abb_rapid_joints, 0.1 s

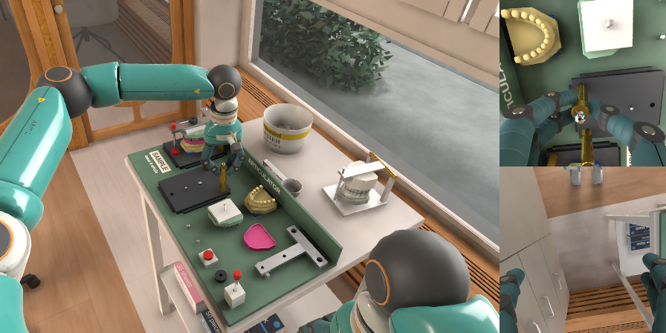R joints 123 52 -73 100 112 -96 -12, 436 -55 1081, 0 0 -100, 0 100 0, 126, tips 0 -75 146, 12 74 147, -12 74 147. L joints 86 93 -67 84 -79 88 -168, 492 492 958, 1 0 -100, -100 1 -1, 10, tips 0 14 145, 12 -13 146, -12 -12 147. Torso joints 437. Camera 238 -143 1553, 35 68 -65, 91 -40 7
T_ROB_R: MoveAbsJ [123.4,51.6,-72.8,100.4,112.1,-96.4,-12.0], vmax, fine, tool0;
T_ROB_R: g_MoveTo 126.1;
T_ROB_R: Set_thumb [0.0,-74.9,145.6];
T_ROB_R: Set_index [11.5,73.6,146.7];
T_ROB_R: Set_middle [-11.5,73.6,146.7];
T_ROB_L: MoveAbsJ [86.2,93.2,-66.5,84.0,-79.3,87.7,-168.4], vmax, fine, tool0;
T_ROB_L: g_MoveTo 9.8;
T_ROB_L: Set_thumb [0.0,14.3,145.2];
T_ROB_L: Set_index [11.5,-13.5,146.2];
T_ROB_L: Set_middle [-11.5,-11.6,146.7];
Set_torso [437.1];

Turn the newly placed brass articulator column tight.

T_ROB_R: MoveAbsJ [123.4,51.6,-72.8,100.4,112.0,-96.4,-12.0], vmax, fine, tool0;
T_ROB_L: MoveAbsJ [87.1,93.2,-67.8,84.2,-79.1,87.4,-160.5], vmax, fine, tool0;
T_ROB_L: g_MoveTo 15.6;
T_ROB_L: Set_thumb [0.0,17.8,145.2];
T_ROB_L: Set_index [11.5,-16.9,146.2];
T_ROB_L: Set_middle [-11.5,-15.2,146.7];
